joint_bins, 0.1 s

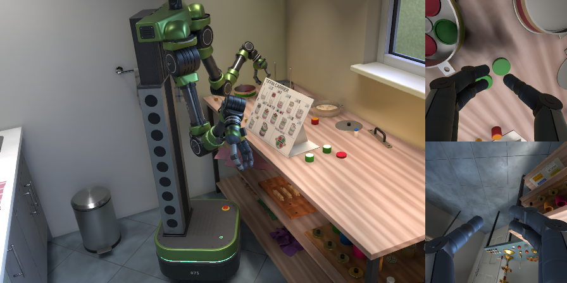R joints 47 9 133 -38 -89 -128, 351 -621 1014, 28 -42 -87, 36 88 -31, 36, tips 0 -27 145, 12 26 147, -12 26 147. L joints 62 20 102 45 -100 126, 395 623 897, 11 -3 -99, 98 -16 11, 19, tips 0 19 146, 12 -17 146, -12 -18 147. Torso joints 559. Base. Camera 462 -1870 1762, -15 88 -45, 99 12 -9

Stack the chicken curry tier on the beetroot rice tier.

128 128 129 128 128 128 73 128 128 128 128 128 128 128 128 128 128 128 128 128 128 128 39 128 128 128 128 128 128 128 128 128 128 126 130 124
